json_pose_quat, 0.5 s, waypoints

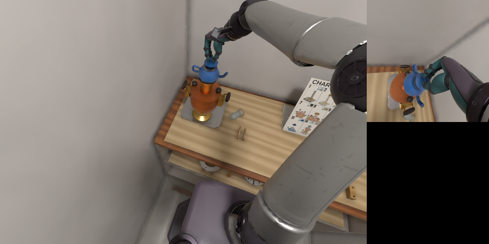R 568 270 415, 0 0 -100, 59 81 0, 9, tips 15 33 124, 24 55 126, 6 58 125, -10 43 56, -22 42 51. Base. Camera 6 178 856, 48 18 -86, 35 -94 0
{"arm": {"position": [0.568, 0.270, 0.415], "rotation": [0.000, -0.312, -0.950, 0.000], "gripper": 0.009, "thumb": [0.015, 0.033, 0.124], "index": [0.024, 0.055, 0.126], "middle": [0.006, 0.058, 0.125], "ring": [-0.010, 0.043, 0.056], "little": [-0.022, 0.042, 0.051]}, "base": [0.000, 0.000, 0.000]}

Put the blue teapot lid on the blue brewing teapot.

{"arm": {"position": [0.569, 0.271, 0.408], "rotation": [0.002, -0.311, -0.950, -0.017], "gripper": 0.000, "thumb": [0.017, 0.043, 0.121], "index": [0.022, 0.048, 0.123], "middle": [0.006, 0.053, 0.123], "little": [-0.021, 0.041, 0.051]}}
